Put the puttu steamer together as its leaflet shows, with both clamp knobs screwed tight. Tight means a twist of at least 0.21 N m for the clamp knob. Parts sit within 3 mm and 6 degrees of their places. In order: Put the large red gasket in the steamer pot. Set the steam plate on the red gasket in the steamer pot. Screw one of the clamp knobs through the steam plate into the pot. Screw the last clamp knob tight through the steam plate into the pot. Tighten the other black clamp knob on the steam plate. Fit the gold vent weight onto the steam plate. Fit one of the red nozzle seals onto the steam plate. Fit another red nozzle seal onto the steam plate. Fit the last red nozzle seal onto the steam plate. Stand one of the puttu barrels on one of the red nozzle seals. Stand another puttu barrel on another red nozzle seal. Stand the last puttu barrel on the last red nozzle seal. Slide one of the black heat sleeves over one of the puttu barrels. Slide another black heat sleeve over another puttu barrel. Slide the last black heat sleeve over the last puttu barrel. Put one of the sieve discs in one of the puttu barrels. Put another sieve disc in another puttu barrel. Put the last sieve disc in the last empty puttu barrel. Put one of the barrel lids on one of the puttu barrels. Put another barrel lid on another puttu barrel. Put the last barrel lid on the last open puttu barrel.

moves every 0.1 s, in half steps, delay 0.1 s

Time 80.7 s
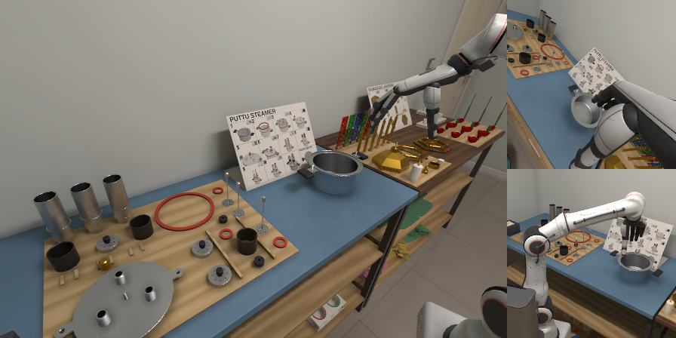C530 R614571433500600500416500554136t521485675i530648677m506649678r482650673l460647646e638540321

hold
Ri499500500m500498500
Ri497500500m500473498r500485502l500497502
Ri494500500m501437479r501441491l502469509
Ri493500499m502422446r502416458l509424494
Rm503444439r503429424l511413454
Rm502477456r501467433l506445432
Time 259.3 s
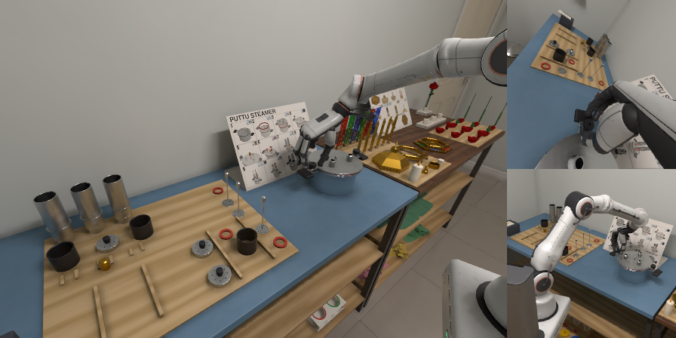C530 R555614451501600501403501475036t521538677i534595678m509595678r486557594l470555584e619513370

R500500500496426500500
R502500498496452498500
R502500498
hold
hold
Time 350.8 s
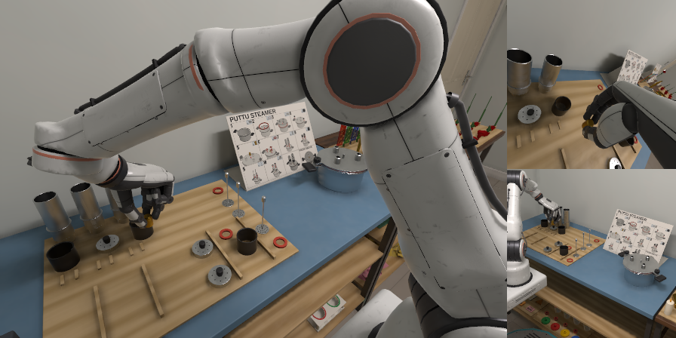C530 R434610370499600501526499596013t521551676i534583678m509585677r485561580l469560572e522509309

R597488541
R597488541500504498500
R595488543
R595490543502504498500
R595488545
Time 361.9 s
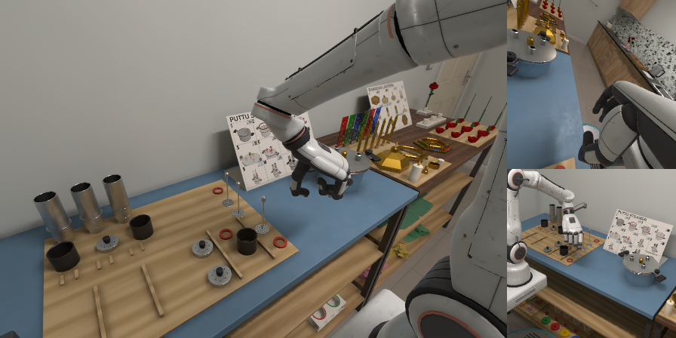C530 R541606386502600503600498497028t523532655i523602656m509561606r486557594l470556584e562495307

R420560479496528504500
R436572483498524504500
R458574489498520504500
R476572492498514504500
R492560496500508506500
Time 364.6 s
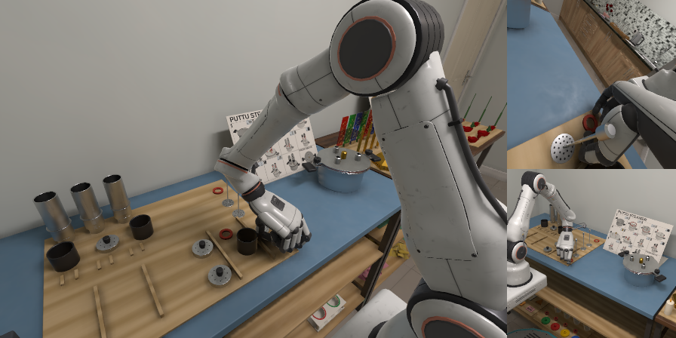C530 R520645381501600500595499467028t523532655i523601656m509561606r486557594l470556584e537509332

Ri500495500
Rt500504500i500495500
Ri500495500
Ri501495500
Rt500497500i500499500
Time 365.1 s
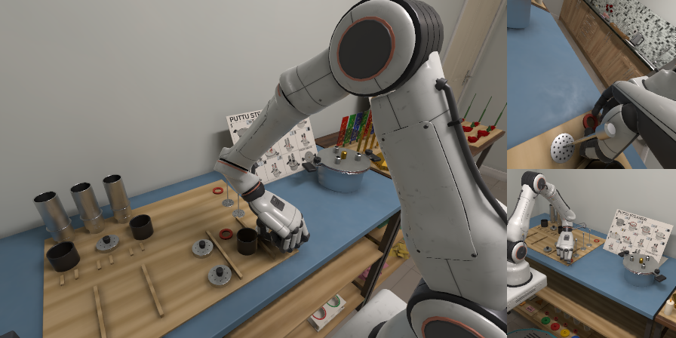C530 R520645381501600500595499468018t524539655i524595656m509561606r486557594l470556584e537509332

Rt500499499i500499499m500501497r500500498l500500498
Rt500500499m500500496r500500496l500501497
Rt500503499i500497499m500500495r500500496l501500496
Rm500500495r500500496l501501497
R502494500r500501497l500501497
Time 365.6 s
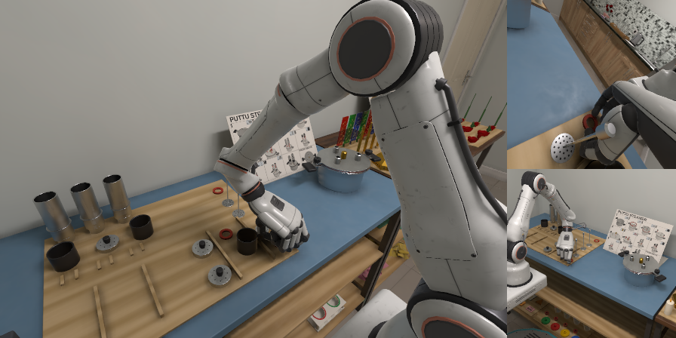C530 R520645381501600500595499468018t524538654i524593656m509562601r486557590l470556581e537509332

R502488500m500500497r500501497l500501498
R502484498
R502482498m500500499
R502472498t500502500
R500466500
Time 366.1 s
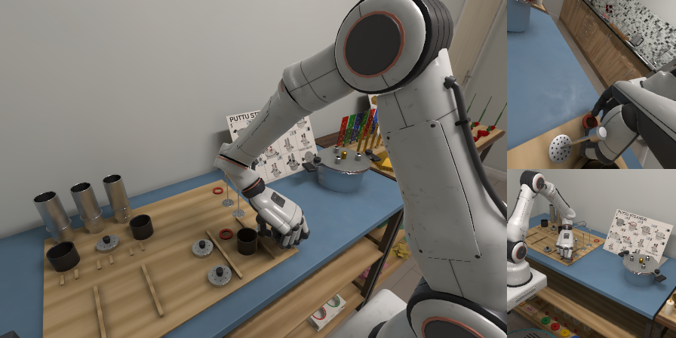C530 R520642381501600500595499468016t524539654i524592656m509562597r486558587l470557578e538508331

R500476500i500498500
hold
hold
Rt500502499
R502494498
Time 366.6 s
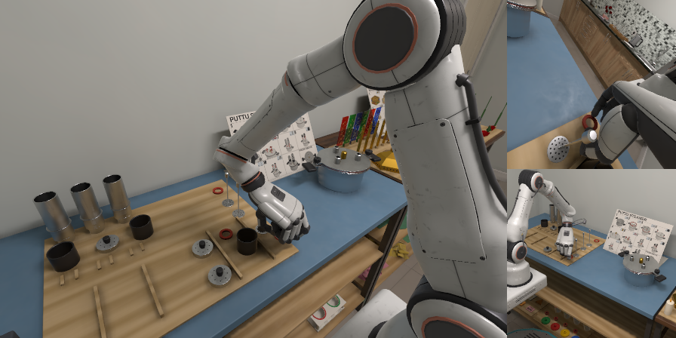C530 R520638381501600500595499468016t524540655i524592656m509562597r486558587l470557578e540507329

R502470498i500498499
R502442498
R502418500
R502408500
R502402502
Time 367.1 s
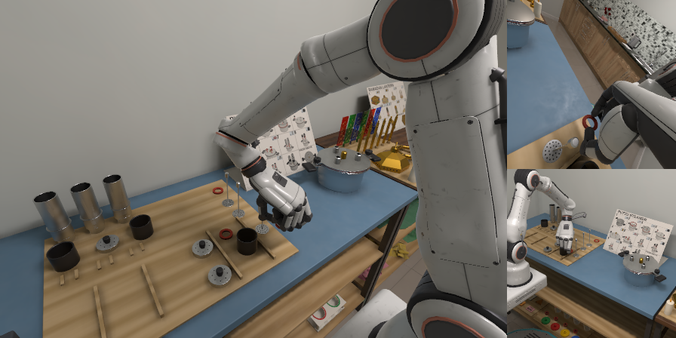C530 R520624381500600500595500468015t524540654i524591656m509562597r486558587l470557578e544503324

R506402506500498498500
R516408522500496498500
R526414540500496500500
R539432558500494500500
R547452571502494498500
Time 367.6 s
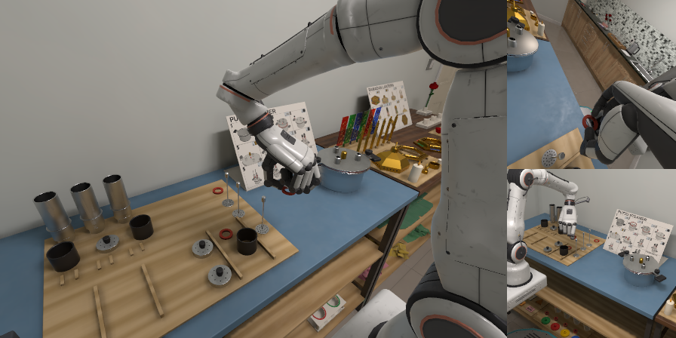C530 R524599387499600500596501471015t524540654i525591656m509562597r486558587l470557578e552499317

R553470581502494498500
R555484583502492498500
R557494585504492498500
R559500585504492498500
R559504587504492500500
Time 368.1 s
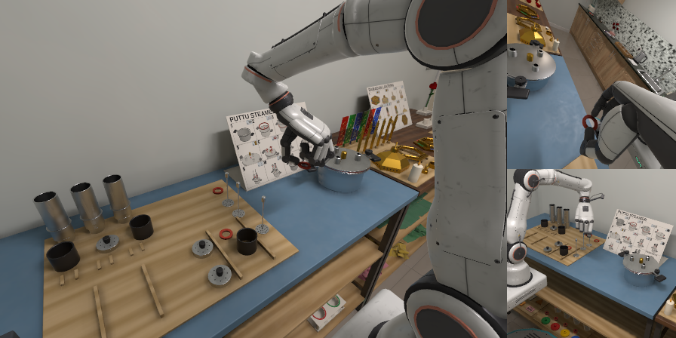C530 R538593409500600501597500477015t524540654i525591656m509562597r486558587l470557578e554500323

R557506587504490500500
R557508585506490498500
R559508583506490498500
R559506585506490500500
R559506585506492500500
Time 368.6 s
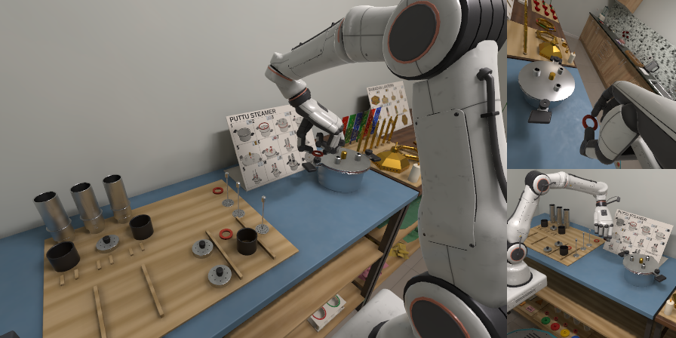C530 R553595433500600502599501486015t524540654i525591656m509562597r486558587l470557578e555505335

R557506585506492500500
R557508583506492500500
R557506585504492500500
R559506585504490500500
R559508585506490500500
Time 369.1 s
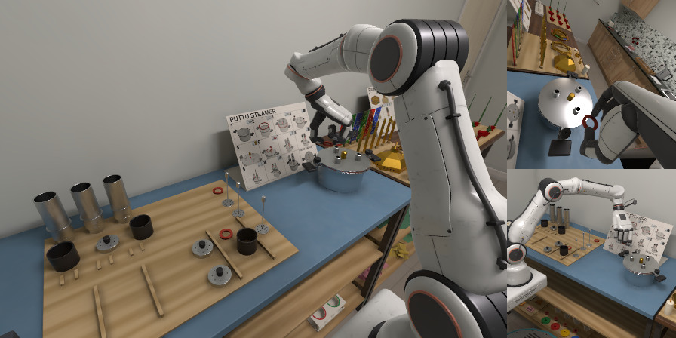C530 R568597457499600504600502493015t524540654i525591656m509562597r486558587l470557578e557514350

R559508585506492500500
R555512583506494500500
R553518577506494500500
R545530565
R535538550504496500500
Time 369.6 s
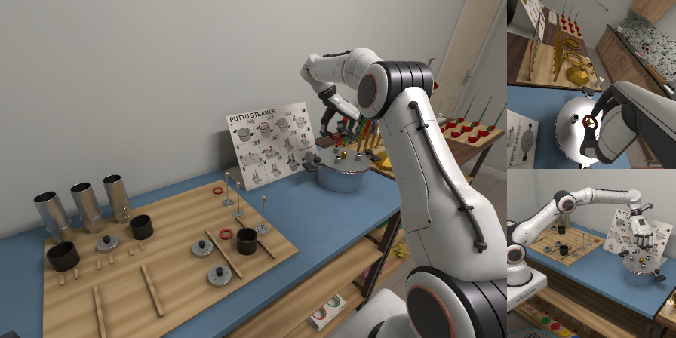C530 R583601479498600505600502500015t524540654i525591656m509562597r486558587l470557578e562529366

R518542528
R508538510
R502524502
hold
hold
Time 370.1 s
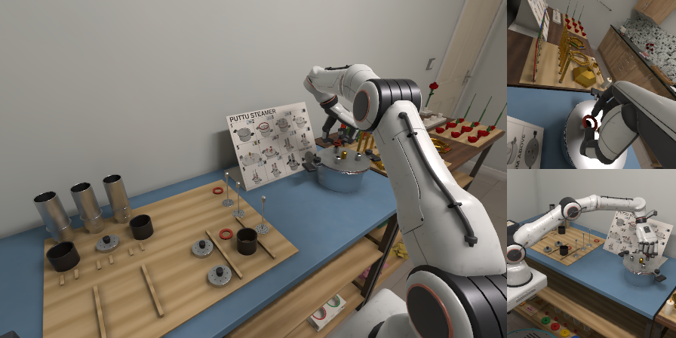C530 R586611484497600506600503501015t524540654i525591656m509562597r486558587l470557578e563537372

hold
hold
hold
R498496496
hold
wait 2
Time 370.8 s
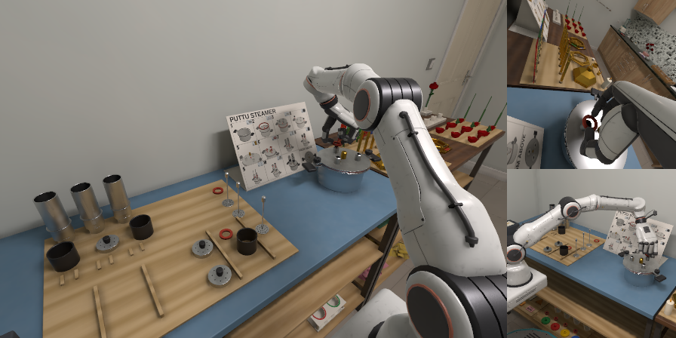C530 R586610484498600507600502501015t524540654i525591656m509562597r486558587l470557578e563537371

R502504496504500498500
R504512494
R502512494504500500500
R500510496t501501500
R500510496i500499500
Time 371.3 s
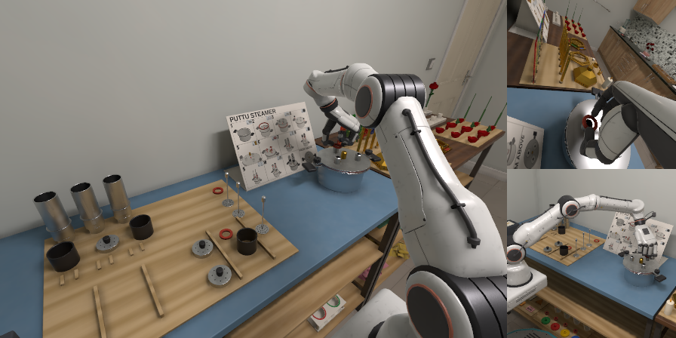C530 R587613484498600509600502502015t524540654i525591656m509562597r486558587l470557578e563535370

R500514498t500499500i500501500
R500514498
R500518498
R500518498
R500518496
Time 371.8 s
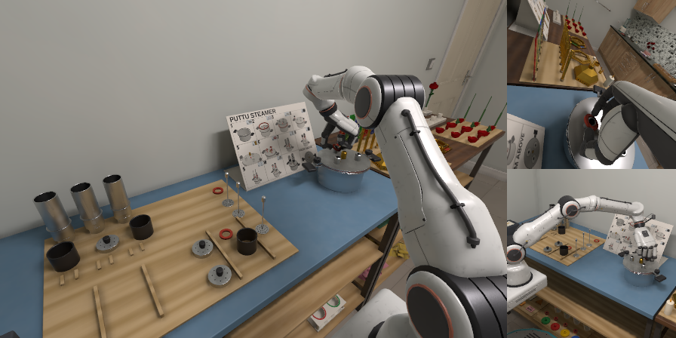C530 R587617484498600509600502502017t524538654i525592655m509562597r486558587l470557578e563535370

R500514496
hold
hold
Rt500501500i500500502
R498496496
